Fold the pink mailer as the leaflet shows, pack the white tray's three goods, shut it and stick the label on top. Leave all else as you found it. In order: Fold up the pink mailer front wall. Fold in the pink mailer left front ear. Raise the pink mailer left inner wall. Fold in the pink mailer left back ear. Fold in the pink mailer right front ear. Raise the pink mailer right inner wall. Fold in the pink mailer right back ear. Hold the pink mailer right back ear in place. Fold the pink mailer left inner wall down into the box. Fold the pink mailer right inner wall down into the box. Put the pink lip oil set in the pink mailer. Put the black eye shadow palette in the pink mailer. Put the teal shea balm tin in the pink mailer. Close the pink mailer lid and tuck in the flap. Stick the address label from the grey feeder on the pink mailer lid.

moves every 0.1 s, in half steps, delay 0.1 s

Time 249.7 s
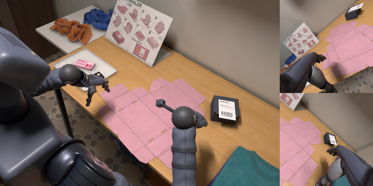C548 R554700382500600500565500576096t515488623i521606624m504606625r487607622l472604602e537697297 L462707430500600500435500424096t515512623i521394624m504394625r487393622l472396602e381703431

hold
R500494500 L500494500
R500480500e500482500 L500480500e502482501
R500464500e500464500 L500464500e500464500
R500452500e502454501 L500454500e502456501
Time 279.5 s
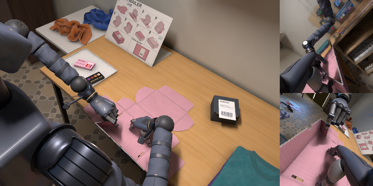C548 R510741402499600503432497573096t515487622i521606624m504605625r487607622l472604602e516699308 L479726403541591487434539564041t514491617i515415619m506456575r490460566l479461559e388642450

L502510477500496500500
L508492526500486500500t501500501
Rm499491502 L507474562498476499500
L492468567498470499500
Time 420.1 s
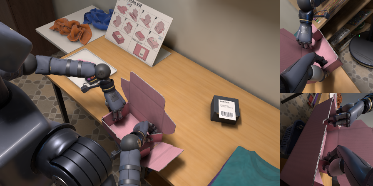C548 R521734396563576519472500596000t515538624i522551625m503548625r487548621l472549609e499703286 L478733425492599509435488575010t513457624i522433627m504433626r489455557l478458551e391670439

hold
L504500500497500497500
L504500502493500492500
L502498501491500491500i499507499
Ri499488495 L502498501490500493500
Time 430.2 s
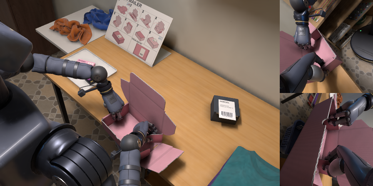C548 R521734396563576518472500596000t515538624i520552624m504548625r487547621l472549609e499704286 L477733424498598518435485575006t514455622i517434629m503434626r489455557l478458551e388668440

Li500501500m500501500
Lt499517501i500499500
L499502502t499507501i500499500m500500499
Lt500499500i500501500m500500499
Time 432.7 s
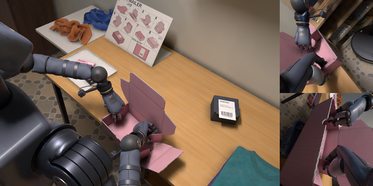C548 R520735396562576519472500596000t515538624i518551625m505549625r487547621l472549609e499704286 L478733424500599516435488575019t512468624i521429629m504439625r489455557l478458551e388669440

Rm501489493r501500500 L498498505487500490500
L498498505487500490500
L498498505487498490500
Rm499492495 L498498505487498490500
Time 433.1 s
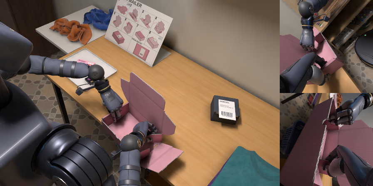C548 R520734396562576519472499596000t515538624i518551624m506549625r488547621l472549609e499704286 L478732424509599506435501576019t512468624i521429629m504440625r489455557l478458551e383671439

L498498505488500488500
L497498507488500488500
Rm501489494r500499499 L497498507487500490500
L498498505487500490500
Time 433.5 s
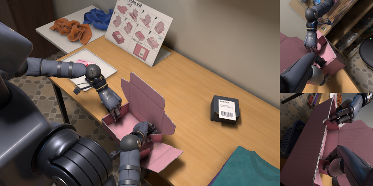C548 R520735396562576519472500596000t514538624i518551625m504549625r488547621l472549609e499704286 L478732424517599497435514575019t512468624i521429629m504440625r489455557l478458551e380673437

L498498505489500491500
Ri502486493m499491495 L498498505
L498498504497498497500
hold
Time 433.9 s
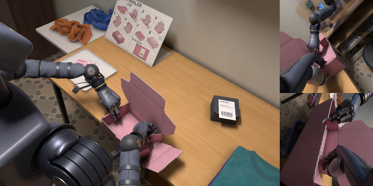C548 R521734396562576519472499596000t517537624i526550624m503548624r487547620l472549609e499704286 L478732424521597492436520574018t512468624i521429629m504441625r489455557l478458551e378675436

Rt506526489i495493497m502489494
Ri494495498m503488493r500499500
Ri494493497m502489493
Rt506525489i497489495m501490494
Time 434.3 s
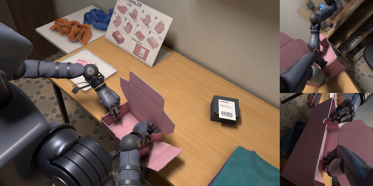C548 R520734396562576519472499596000t516538624i522551625m504549625r487548621l472549609e499704286 L477732424522597491436521574018t512468624i521429629m504442625r489455557l478458551e378675436

hold
Ri499487494m499491495 L499500502501500503500
L500502500508500506500
L503506499517500512500
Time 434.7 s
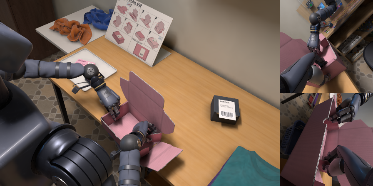C548 R520734396562576519472499596000t516538624i522551625m504549625r487548621l472549609e499704286 L477732424521598492436519574018t512468624i521429629m504442625r489455557l478458551e378675436

Rm502487492 L503508497521500516500
L502508495521498516500
L502508495521498516500e520480513
Rm500490494 L502508496521500516500e526480511
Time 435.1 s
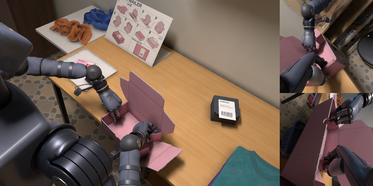C548 R520734396562576519472499596000t516538624i522551625m505549625r487549621l472549609e499704286 L477733424510599507434501575017t512468624i521429629m504444623r489455557l478458551e381672438

Rt506524490m500491495 L502510496519500515500
Rm500490494 L502510496518498514500t500499500
Rm502488493 L503506499512498508500
Rm501489494r501497499 L502502501505500502500
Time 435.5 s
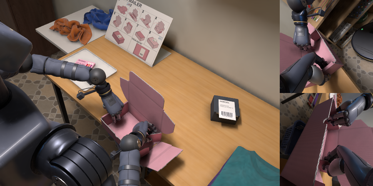C548 R520734396562576519472499596000t515538624i522551625m502549625r487549621l472549609e499703286 L477734423500598521434484574017t512468624i521429629m504445623r489455557l478458551e387669440

Rm503486492
Lt501498499
Lt502494499i500493500m501511493
Rm500490494 Lt503491499i500510499m501513492
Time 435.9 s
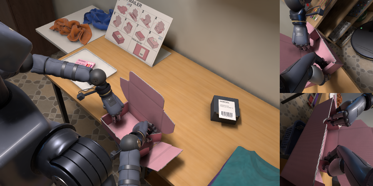C548 R520734396562576519472499596000t516538624i522551625m505549625r487548621l472549609e499703286 L477734423499597523435482574016t512468624i521428629m504445623r489455557l478458551e387668440

Rm500491495 Lt503489499i501515498
Rm501490494 Lt504487499
Rm502487493 Lt504485497i500506498
Rm498492496r501497498 Lt504484496i500503499
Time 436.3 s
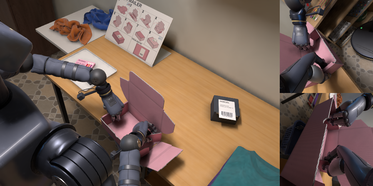C548 R520734396562576519472499596000t516538624i522551624m508549625r487548621l472549609e499703286 L478734423499597523435482574007t514466626i522441628m505447622r489455557l478458551e388668440

Rm497495497 Lt504487495i499504498
Rm499491495 Lt503491496i499506497
Rm501488493
hold
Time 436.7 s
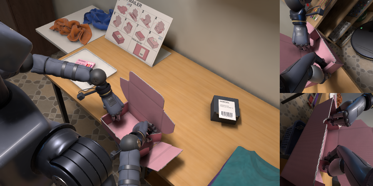C548 R520735396562576519472499596000t515538624i522551625m504549625r487548621l472549609e499703286 L478734423499597523435483574005t514466625i521445625m505447621r489455557l478458551e388668440

Lt502497499i500510495
Rm499491495 Lt502495499i499514494
Lt503493498
Lt503489498
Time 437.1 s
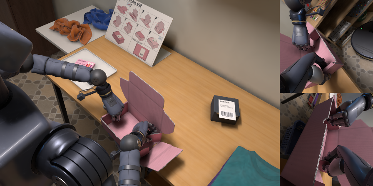C548 R520735396562576519472499596000t515538624i522551625m503549625r487548621l472549609e499703286 L478734423500597522435483574005t514468625i521448624m505449621r489455557l478458551e388669440

Rm502487492 Lt504486497
L498500505495500498500t505483495i499510495
L495498506490500493500
Rm500490494 L495498506487500490500
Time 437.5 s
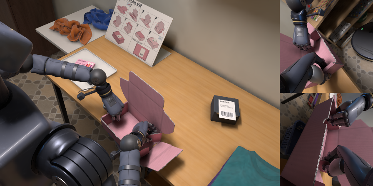C548 R520734396562576519472499596000t515538624i522551624m505549625r488548621l472549609e499703286 L478734423502598519434487574004t514467625i520448624m505448621r489455557l478458551e386669440

L496498505487500490500t502496499
L498498505488500488500t503495499
Rm503486492 L498498505488500488500t503492498
L497498507489498491500t504489497
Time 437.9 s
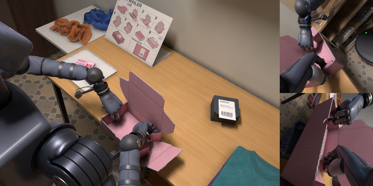C548 R520735396562576519472499596000t515538624i522551624m502549625r487548621l472549609e499703286 L477734423510599510434500575005t515468625i520448624m505449621r489455557l478458551e382671439

L497498507489498491500t505486496
Rm500490494 L497498507487500490500t505484496
Rm500491495 L497496507488500488500
Rm501489494 L497498507488500488500
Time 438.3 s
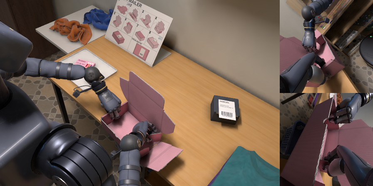C548 R520735396562576519472499596000t515538624i522551625m503549625r488548621l472549609e499703286 L477734423518598501434511575005t515467625i520448624m505447621r489455557l478458551e379673437

Rm502487493 L497498507487500490500
Rm501489494 L498496505487498490500t502496499
Rm503487492 L498496505489498491500t503494498
Rm502488493 L498498505493500492500t503492497
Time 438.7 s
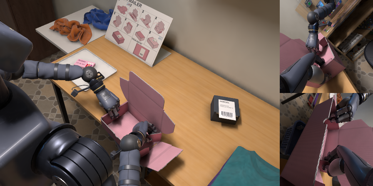C548 R520735396562576519472499596000t515538624i522551624m502549625r488548621l472549609e499703286 L477733423525597493435522573006t515468625i520448624m505447622r489455557l478458551e376676435

Rm503486491 Lt504488496
Rm503487492 Lt504485495
Lt505482495
Rm501489494
Rt507524490m502488493
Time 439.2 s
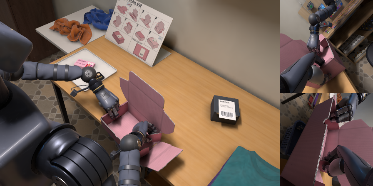C548 R520735396562576519472499596000t515538624i522551624m503549625r488548621l472549609e499703286 L477733423526596492436524573005t515468625i520448624m505447622r489455557l478458551e376676435

L498496504499498502500
L500498504503498508500
L503500503507500514500
Rm503487492 L503500503508500517500e520478518
L502500501508500517500
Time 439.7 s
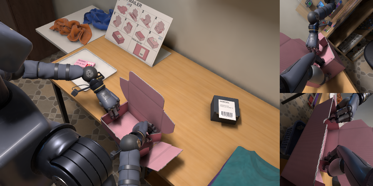C548 R520735396562576519472499596000t515538624i522551624m503549625r488548621l472549609e499703286 L477734424519598495435517574005t515467625i520448624m505447622r489455557l478458551e379673437

L502502501510500518500
L502502501509500519500
L504502502509500519500
L504504502507500519500
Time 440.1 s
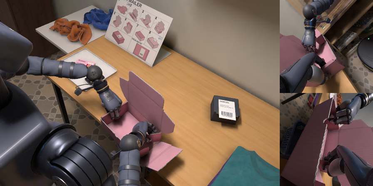C548 R520735396562576519472500596000t515538624i522551624m503549625r488548621l472549609e499704286 L477734423507600502434503575004t515467625i520448624m505448621r489455557l478458551e385670439

L501506503504500515500t502496499
L500508504501500512500t502494499
L499510506t502491498
L497512507t503486497m500508496
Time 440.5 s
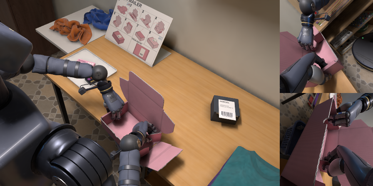C548 R520735396562576519472499596000t515538624i522551624m503549625r487549621l472549609e499704286 L478734423498600504434495575005t515469625i520450623m505450619r489455557l478458551e389669440

L496514509499498502500t504482496m500507496
L496518509t504480495
L494520508
Lt501494498
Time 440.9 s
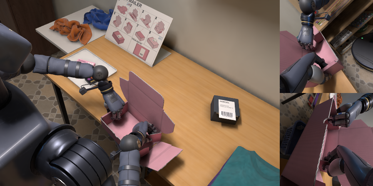C548 R520735396562576519472499596000t515538624i521551624m503549625r487549621l472549609e499703286 L478735423498600504434495575004t515469626i520450623m505450619r489455557l478458551e389669440

L494522508t502490496
Lt502487495
Lt503483493
Lt503479493
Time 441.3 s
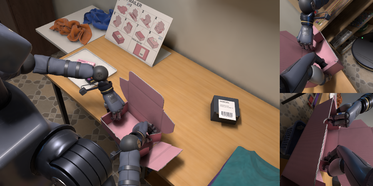C548 R520735396562576519472499596000t515538624i521551624m503549625r487549621l472549609e499704286 L478735423498600505434495575004t515470624i520451623m505451619r489456556l478458551e389669440

Lt504475492
L493524510
L493528510
L493532510t500495500
L492534512t500491499
L492538512t501486498
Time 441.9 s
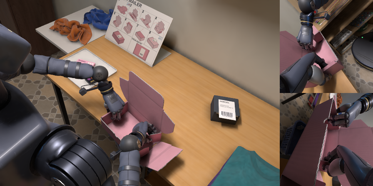C548 R520735395562576519472499596000t515538624i521550624m503549625r487549621l472549609e499703286 L478735423498600505434495575004t516471625i520451622m505451618r489456556l478458551e389670439

L490538513t501481496
Lt502477494
Lt502473492
hold
hold
